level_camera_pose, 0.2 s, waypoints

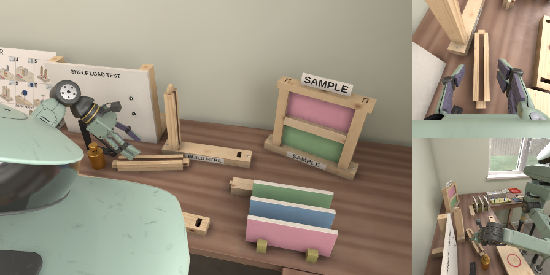R -237 616 765, 65 76 2, 1 1 -100, 66. Base. Camera 708, -1 61 79, 100 2 0
R441654441565576502501501400066 B500500500

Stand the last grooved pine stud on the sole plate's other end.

R441655441566575501501500400066
